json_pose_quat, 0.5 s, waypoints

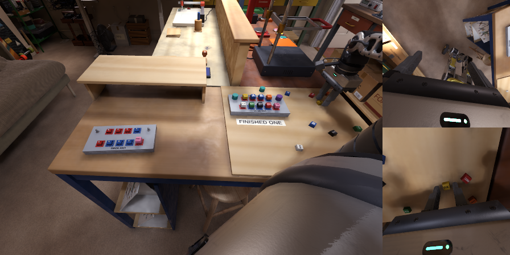R 229 -746 31, 0 0 -100, 84 -54 0, 31. L 290 340 315, 0 0 -100, 30 -96 0, 110. Base. Head -34 49. Camera 104 -44 435, 55 -37 -75, -56 -83 0
{"right": {"position": [0.229, -0.746, 0.031], "rotation": [0.001, 0.878, 0.479, -0.001], "gripper": 0.031}, "left": {"position": [0.290, 0.340, 0.315], "rotation": [0.001, -0.989, -0.149, 0.001], "gripper": 0.110}, "base": [0.000, 0.000, 0.000], "head": [-0.600, 0.849]}

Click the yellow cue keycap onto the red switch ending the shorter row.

{"right": {"position": [0.231, -0.745, 0.021], "rotation": [0.001, 0.878, 0.479, 0.000], "gripper": 0.007}}
